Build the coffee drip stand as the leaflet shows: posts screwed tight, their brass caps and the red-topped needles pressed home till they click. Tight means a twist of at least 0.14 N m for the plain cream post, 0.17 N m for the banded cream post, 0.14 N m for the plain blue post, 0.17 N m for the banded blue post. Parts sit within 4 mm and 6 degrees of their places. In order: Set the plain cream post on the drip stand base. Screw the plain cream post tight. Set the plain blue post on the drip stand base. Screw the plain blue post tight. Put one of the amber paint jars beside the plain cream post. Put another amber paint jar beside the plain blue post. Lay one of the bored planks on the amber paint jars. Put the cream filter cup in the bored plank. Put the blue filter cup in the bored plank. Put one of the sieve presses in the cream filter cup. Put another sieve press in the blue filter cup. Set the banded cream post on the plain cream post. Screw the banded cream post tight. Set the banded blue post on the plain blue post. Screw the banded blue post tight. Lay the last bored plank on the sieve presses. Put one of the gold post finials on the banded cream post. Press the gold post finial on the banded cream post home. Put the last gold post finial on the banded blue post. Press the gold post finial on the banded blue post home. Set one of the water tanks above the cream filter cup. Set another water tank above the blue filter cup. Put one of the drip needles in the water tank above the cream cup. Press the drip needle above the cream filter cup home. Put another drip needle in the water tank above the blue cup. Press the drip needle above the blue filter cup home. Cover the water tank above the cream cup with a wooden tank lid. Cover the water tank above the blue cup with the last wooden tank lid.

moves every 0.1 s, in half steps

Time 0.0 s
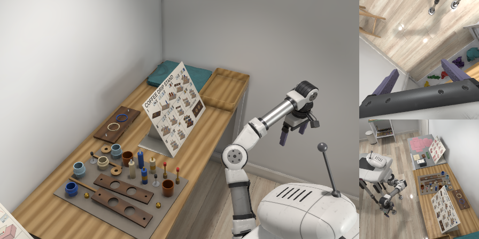C540 R614731498500600500419500441110e547714454

hold
R500498500
R500492500e500492500
R500484500e500482500
R500474500e500474500
R500468500e500468500
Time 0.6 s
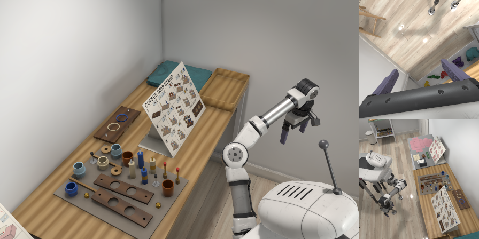C540 R614728498500600500419500441110e547711454

R500460500e500460500
R500452500e501454498
R500444500e504452498
R500448500e504452498
R501454498e500456500
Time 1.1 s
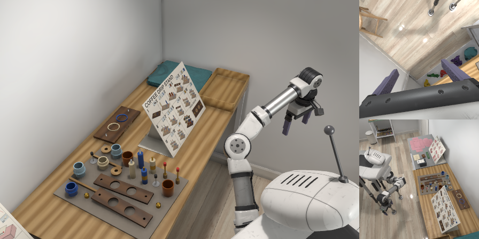C540 R614715498500600500420500441110e548700453

R500456500e500456500
R500456500e500456500
R500458500e500456500
R500458500e500458500
R500458500e500458500
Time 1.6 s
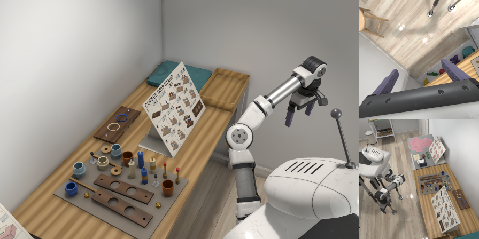C540 R614704498500600500419500441110e548689453

R500458500e500458500
R500460500e499458502
R500456500e500456500
R500456500e500456500
R500458500e500456500
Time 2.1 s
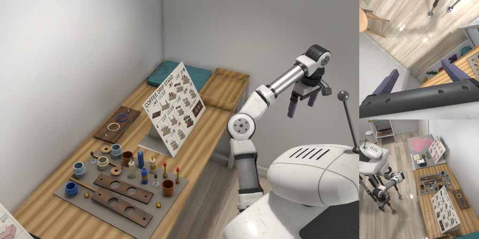C540 R614693498500600500419500441110e548678453

R500460500e499458502
R500456500e500456500
R500456500e500456500
R500456500e500456500
R500456500e500456500
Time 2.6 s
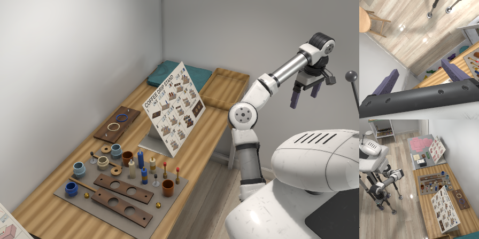C540 R614684498500600500419500441110e548667453

R500458500e500456500
R500456500e500456500
R500456500e500456500
R500456500e502456501
R500458500e500458500
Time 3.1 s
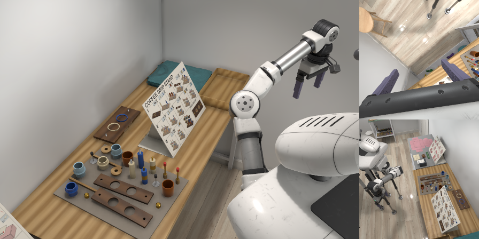C540 R614671498500600500419500441110e548656453

R500458500e500458500
R500458500e500458500
R500458500e500458500
R500458500e500458500
R500460500e500458500
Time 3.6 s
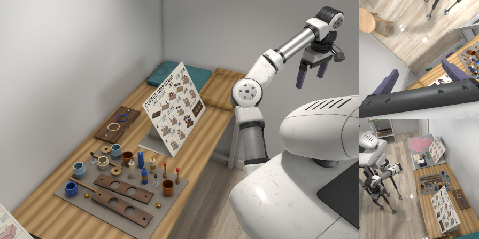C540 R614661498500600500419500441110e548645453

R500460500e500458500
R500462500e499460502
R500468500e495462503
R500476500e495470503
R500486500e497482500
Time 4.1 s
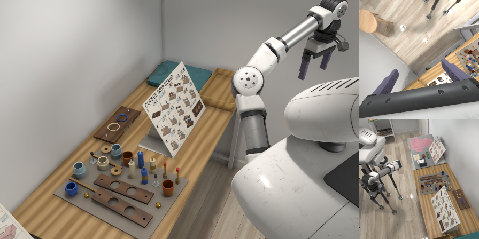C540 R614653498500600500419500441110e547636454

R500494500e500494500
hold
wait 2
B500499501
B502497502
B504493505
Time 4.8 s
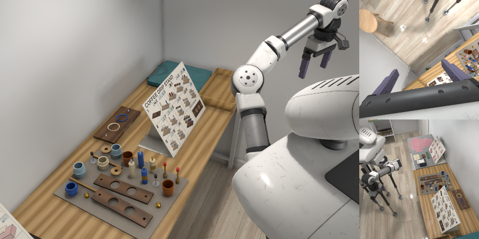C540 R614651498500600500420500440110e547635454

B506489507
B507486510
B509483513
B511479515
B512476518
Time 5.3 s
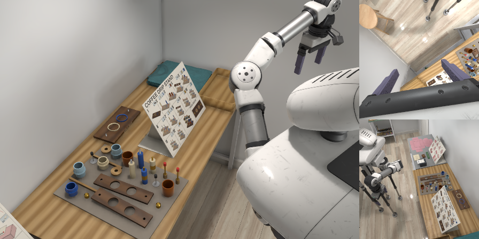C540 R612651505500600500422500438110e546635460

B514473519
B516470522
B518467524
B519465526
B520463527
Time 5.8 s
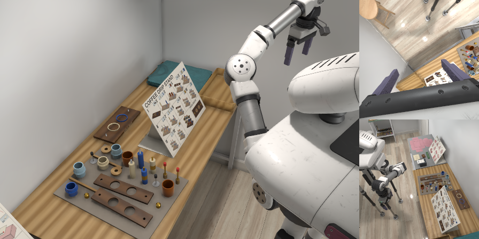C540 R605651523500600500427500432110e543635471

B521461528
B522459530
B523457532
B524455533
B525454533
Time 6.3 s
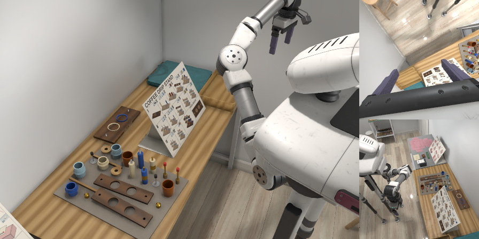C540 R594651545500600500435500424110e538635487

B526453534
B526453535
B526453535
B526452535
B526452535
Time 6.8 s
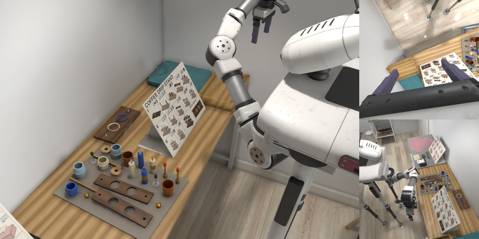C540 R579651568500600500445500417110e531635503

B526453535
B525454534
B525454533
B524455532
B523457531
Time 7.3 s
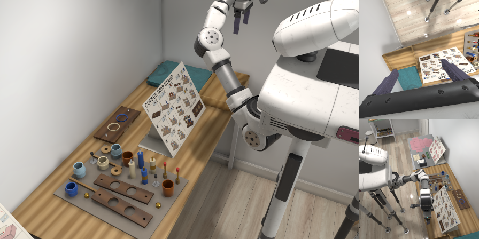C540 R562651589500600500455500411110e521635519

B522459530
B521460529
B520462528
B519465526
B518468524
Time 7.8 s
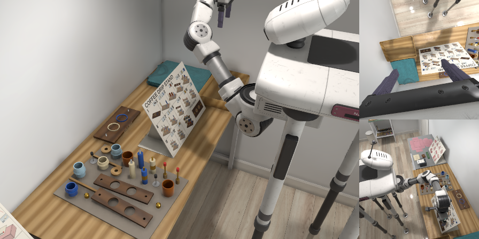C540 R545652605500600500464500407110e512635531

B516470522
B514473520
B513476517
B511479515
B509482513
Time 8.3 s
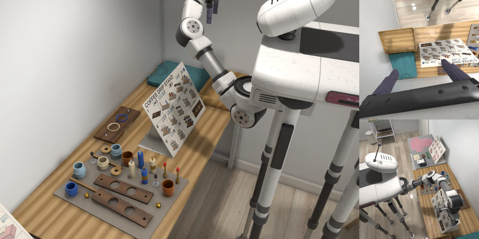C540 R533651614500600500470500404110e505635538

B507486511
B506489508
B504493505
hold
hold
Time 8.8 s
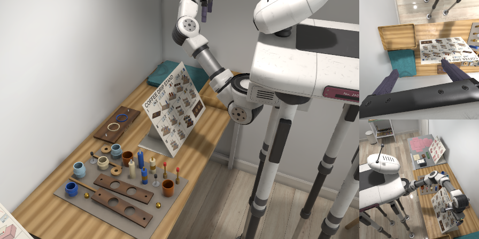C540 R528652618500600500473500404110e503635541

hold
hold
hold
R490512484500496500500
R477522464500490500493
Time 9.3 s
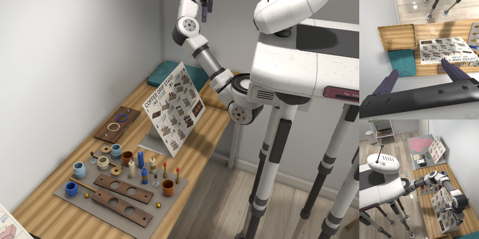C540 R528652616500600500474500404110e502635540

R461538439500482500500
R452548425500476500488
R447554414500474500500
R447554412500474498495
R444556410500474498500
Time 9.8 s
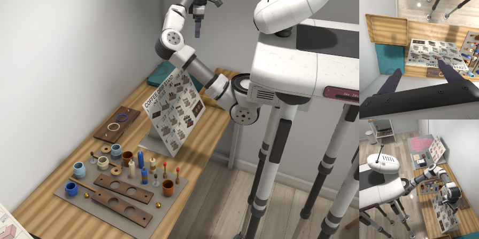C540 R517664598500600501493501400094e486640519

R445556412498474499495
R445556412498474500500
R447554412498474500495
R445554412500474500500
R445556412500474500495
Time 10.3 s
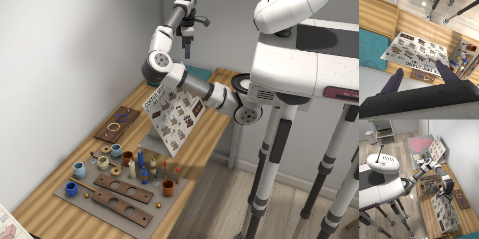C540 R503678575500600501516501401084e477648492

R445556412500474500500
R447556412498474499496
R447554412498476499500
R445556412500474500495
R445556412500474500500e531516392
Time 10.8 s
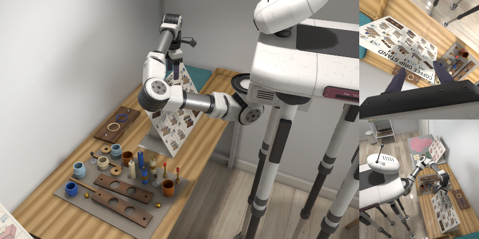C540 R490691555500600500535500406070e477658466

R445556412500474500495e543502394
R447554412498474500500e543510404
R447556412500474500495e538532415
R445556412500474500500
R445556412500474500496
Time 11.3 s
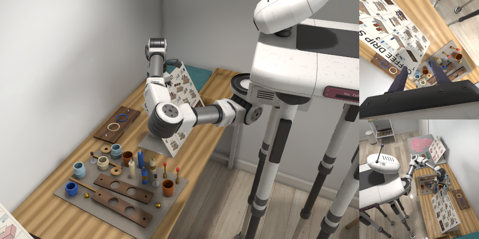C540 R475707530500600501558500418060e487664441

R445556412498474500500
R445556414498474500495
R445556414498474500500
R447556412500474500495
R447558414500476500500
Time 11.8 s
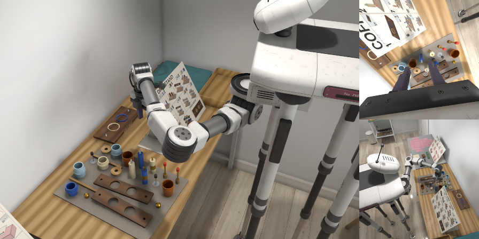C540 R461721508501600500575500434046e498674426

R448564418500476500495
R451572423499476502500
R455580430499478502500
R467584446498484500500
R477582462500490500500
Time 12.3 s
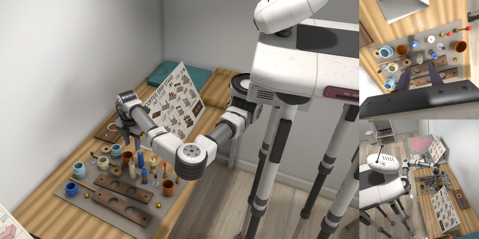C540 R450740490500600500586500449041e506684419

R487564480
R494540491500498502500
R500518500
hold
R500500500
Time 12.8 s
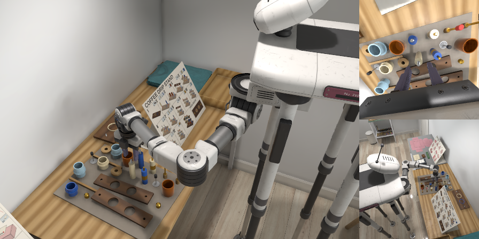C540 R448750487500600500587500451041e507688418

hold
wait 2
R498516500
R497534503
R499552502
R500560502
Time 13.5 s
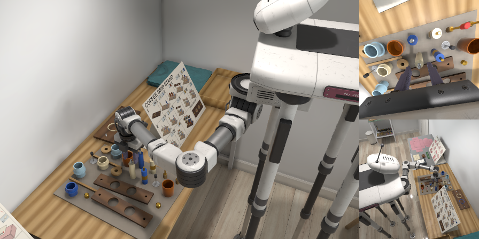C540 R448755487500600500587500451041e507691418

R500562500
R500558500e499532504
R500544500500498500500e499526504
R500528500e499520504
R500512500500500500500
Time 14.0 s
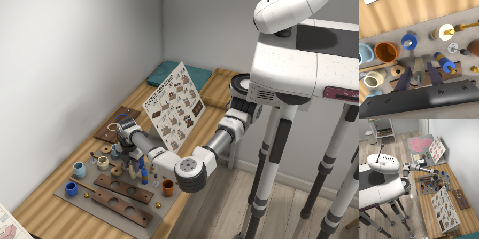C540 R448768487500600500588500452041e507698419

hold
hold
R500498500500500500460
hold
hold
hold
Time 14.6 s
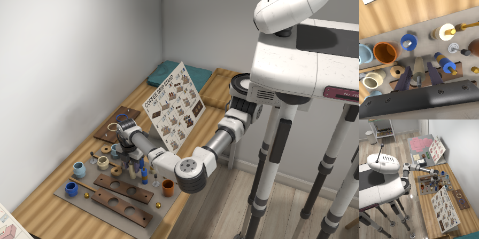C540 R448768487500600500587500451041e507698419

hold
hold
hold
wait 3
R500480500
R500454500
